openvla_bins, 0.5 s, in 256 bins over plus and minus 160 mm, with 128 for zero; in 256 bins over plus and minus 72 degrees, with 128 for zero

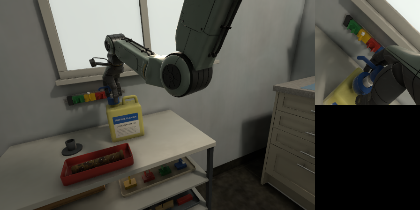R -214 -37 758, 9 94 33, -52 -24 82, 60, tips 19 16 149, 31 95 150, 8 95 150, -13 48 79. Camera 414, -8 -94 -33

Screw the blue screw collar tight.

128 128 128 123 73 109 132 128 128 128 128 128 128 128 128 128 128 128 129
